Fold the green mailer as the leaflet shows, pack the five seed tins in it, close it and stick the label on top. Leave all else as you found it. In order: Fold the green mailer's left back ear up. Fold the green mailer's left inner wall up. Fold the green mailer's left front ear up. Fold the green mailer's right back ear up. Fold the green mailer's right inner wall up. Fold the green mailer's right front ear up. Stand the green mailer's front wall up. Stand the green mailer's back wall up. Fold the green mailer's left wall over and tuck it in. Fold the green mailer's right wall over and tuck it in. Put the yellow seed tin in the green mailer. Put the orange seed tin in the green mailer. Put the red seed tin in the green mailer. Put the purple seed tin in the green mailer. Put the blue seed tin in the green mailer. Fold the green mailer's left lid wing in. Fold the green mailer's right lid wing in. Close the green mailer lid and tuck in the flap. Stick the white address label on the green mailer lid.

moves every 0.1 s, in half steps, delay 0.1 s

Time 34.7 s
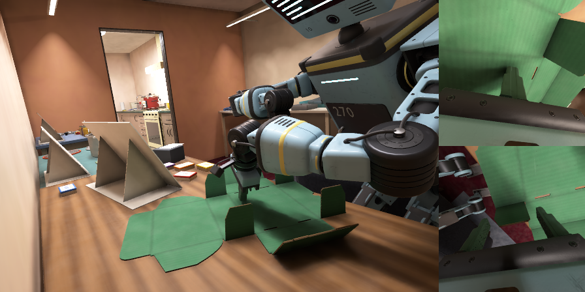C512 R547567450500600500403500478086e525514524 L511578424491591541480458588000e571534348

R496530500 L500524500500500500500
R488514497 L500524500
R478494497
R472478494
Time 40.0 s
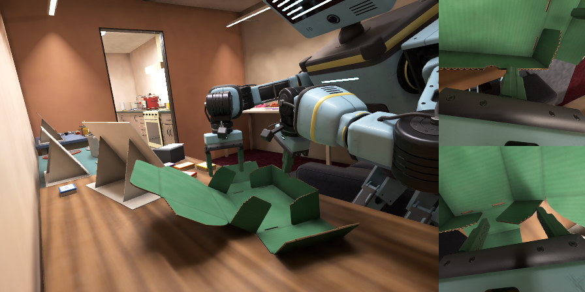C512 R501561440498600499402498478088e523508515 L545561428492594534480465591000e576528339

R565504516e501502524
R565514514e501506518
R559518512e503514516
R542520509e502512506
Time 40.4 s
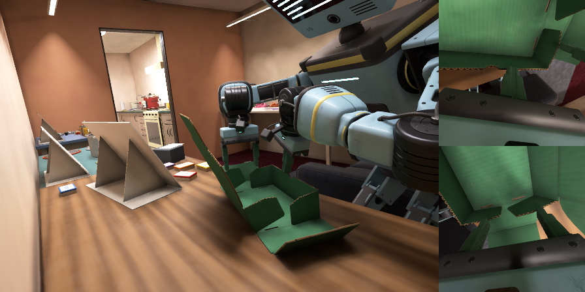C512 R516560443498600499403498478087e524509521 L545561428492594534480465591000e577528339

R520518503e502510502
R506516500
R502516500
R502516500
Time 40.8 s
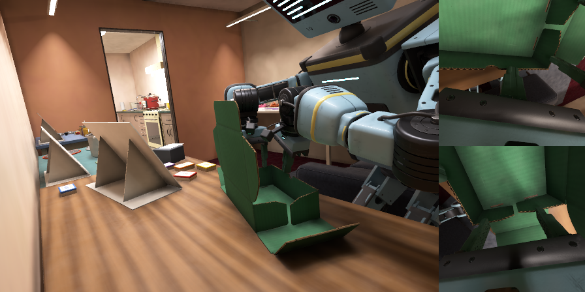C512 R520561444499600499403498478086e524509521 L545561428492594534480465591000e577528339

hold
hold
L493496478494498498500
L489470453490498497500
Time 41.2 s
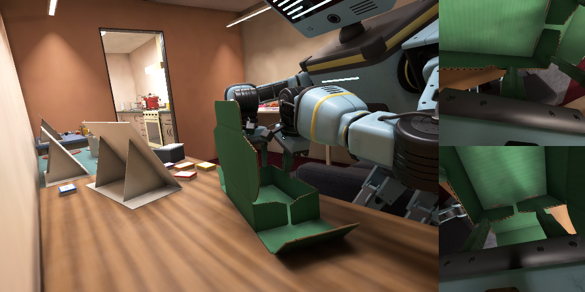C512 R520561444499600499403499478086e524509521 L545561428492594534480465591000e577528339

L491468421
L496480400496500500500
L501492390
L501498390498498498500
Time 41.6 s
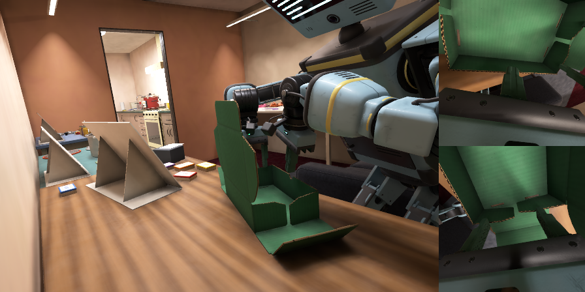C512 R520561444499600499403499478086e524510521 L544556409492595529479470593000e583523330

L499500390e579468447
L499500390
L499500390498500500500
L501502392
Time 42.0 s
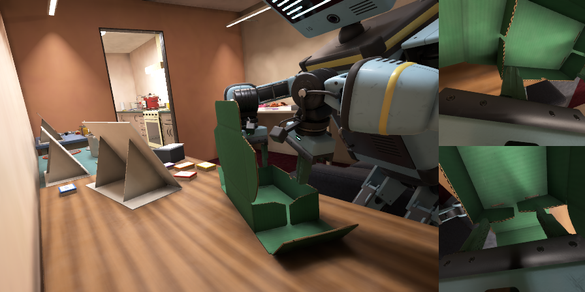C512 R520561444500600499403499478086e524509521 L544555385493596529478470593000e601516318

L501502392498500498500
L499504392
L494522397506498500500
L488540405514498503500
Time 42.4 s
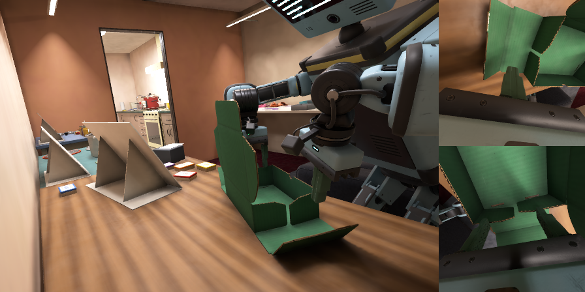C512 R520561444500600499403499478086e524509521 L544556362493596528478471593000e615512313

L485556419520500505500
L484562439524500507500
L486564475530498508500
L487560511532498508500
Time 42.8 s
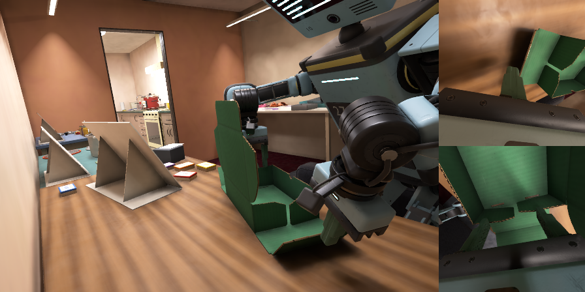C512 R520561444500600500403500478086e524509521 L541568346489589543478455587000e623512312

L488552537522500505500e492522505
L485542551510500503500e484518505
L485524553
L487506547
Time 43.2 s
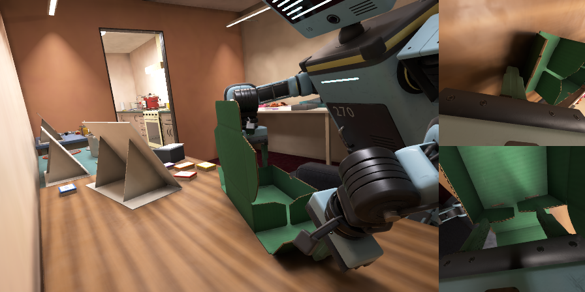C512 R520561444500600499403500478086e524510521 L538579355486582556480443579000e621517313

L490484529
L495470520498500502514
L495456518490498505507
L492448526479496509518
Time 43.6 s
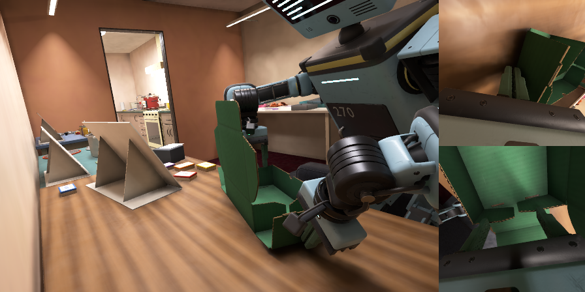C512 R520561444500600500403500478086e524510521 L537574360485583554480444580008e619518314

L488448527471494514500
L488454531469492518532
L486462537465492516500
R498516500502500500495 L485468541465492514515
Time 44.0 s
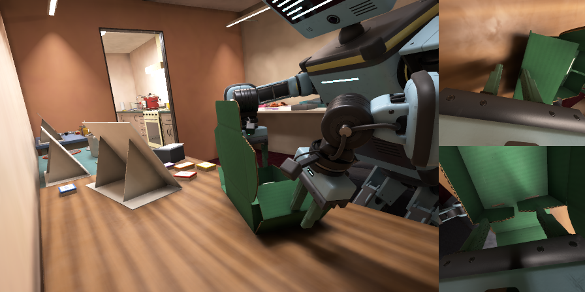C512 R520561444500600500403500477086e524510521 L535563367473590534481460590040e619514313

R498516498 L483474547465492514500
R500516496 L481482549467494514500
L479492553467494514500
L481502553469492516500
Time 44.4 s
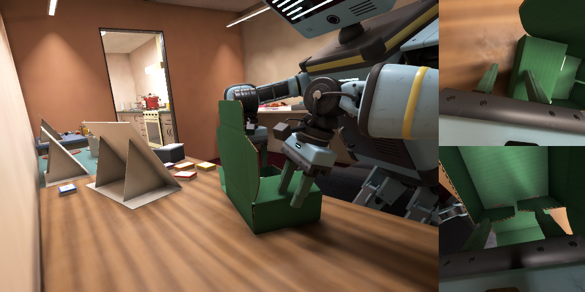C512 R520562443500600500403500477081e524510521 L532558377462592509479482596049e607516316

L483510545471492516500
L486514531473494514506e444518535
L491512517483498509500
hold
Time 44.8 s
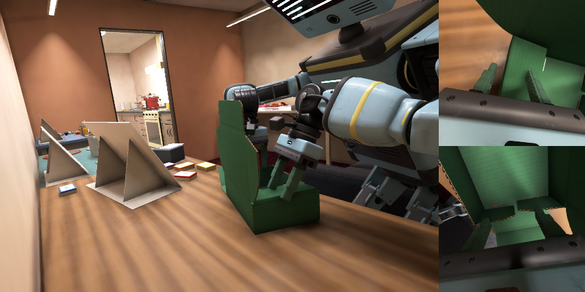C512 R520562443500600500403500477081e524509520 L529560386452587488476500597055e591522325

L500504498500500500497
hold
hold
hold
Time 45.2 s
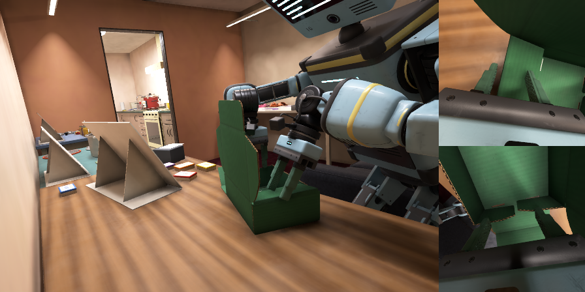C512 R520562443500600500403500477081e524510520 L529560386451586488476500597052e591522325

hold
L496518504
L494534506498504500492
L494540502
L496538496500500500487
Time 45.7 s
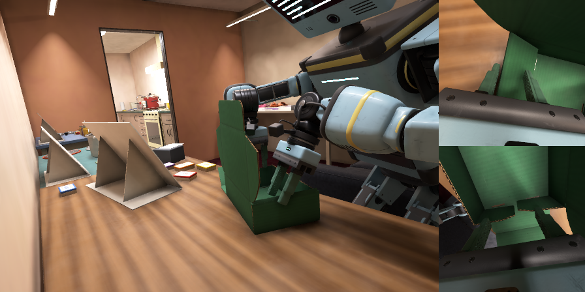C512 R520562443500600500403500477081e524510520 L528564387451586488477500597044e591524325

L499540490
L501550490502502498490
L499536488502502498490
L501522488500500498488
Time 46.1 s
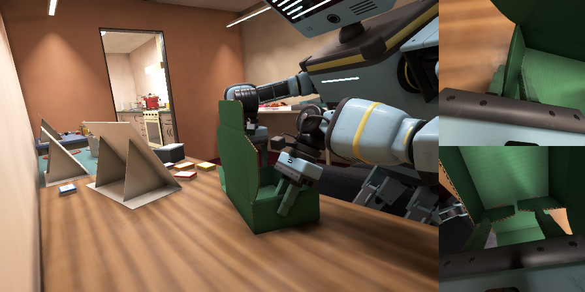C512 R521562443500600500403500477081e524510520 L528571385451586489478500597024e594526325

L501522488
L500520494500498500490
L498518496
L498518498
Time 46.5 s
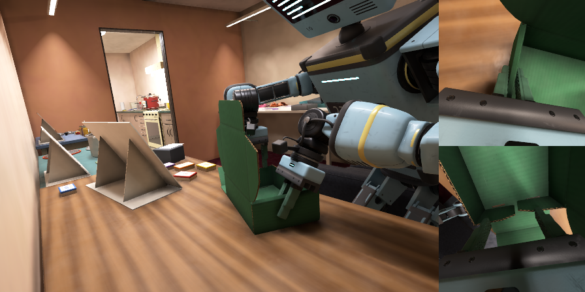C512 R521562443500600500403500477081e524510520 L529572383450586489477499597013e596527324

L498528500
L498540500498500498496
L498542500500500496504
L498544502
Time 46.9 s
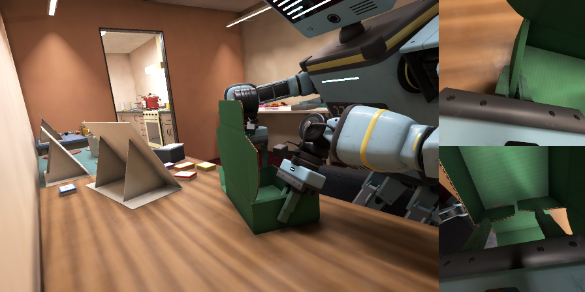C512 R521562443500600500403500477081e524510520 L529575383450586489478500597010e597528324

L500542500
L498544500e500512504
L496542500e500512504
R498512502500504500500 L496538502498500504490
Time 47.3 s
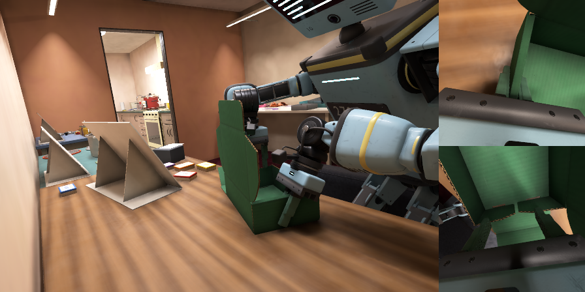C512 R521562443500600500403500477081e524510520 L529577383453588490477499597009e597528324

R505492512500516500500
R510472525500530502492
R506464530498536500500 L496524500
R496474530496536496483 L496514500
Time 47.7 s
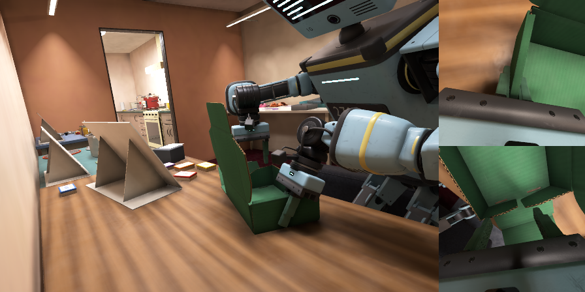C512 R523558447500600500400500492073e524509523 L529577383453588490478499597009e596528324

R490486529494536496500 L496510502
R490494529494536496486
R488498531492536494500e509500545
R486500531492534494486
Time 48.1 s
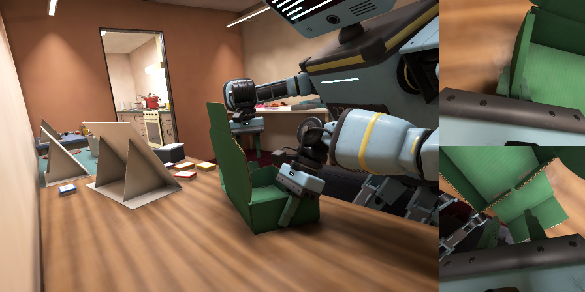C512 R521555454503600494403504523045e525509535 L529577383453588490478499597008e597528324

R486500533492534494500
R486500533492536494486 L496510500
R486500533492536494500
R486502531492534494489
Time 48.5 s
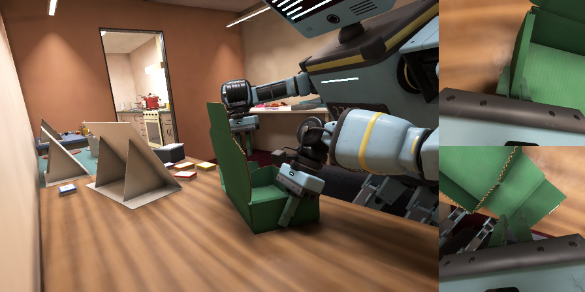C512 R518554461505599488411510544018e527510542 L529577383453588490478499598008e597528324

R484504529492534494500
R484504529494536494495
R482508531492536494500
R482512531491534491500
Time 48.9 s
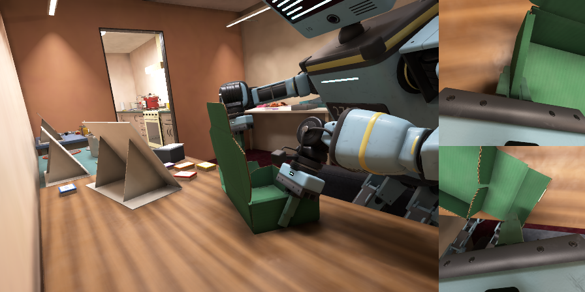C512 R515555467505598481426517566000e531511551 L529577383453588490478499598008e597528324

R480518529491532489500
R478522527491532487500e520506533
R478522527491532485500
R478524529491532485500
